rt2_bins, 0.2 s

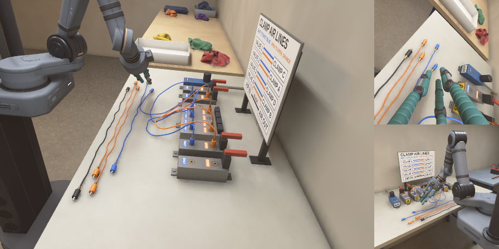R 440 244 910, 17 66 -73, 16 71 68, 28. Base. Camera 602 -795 1362, 3 84 -54, 100 2 10

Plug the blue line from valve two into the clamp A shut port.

0 129 136 109 133 131 125 199 128 128 128
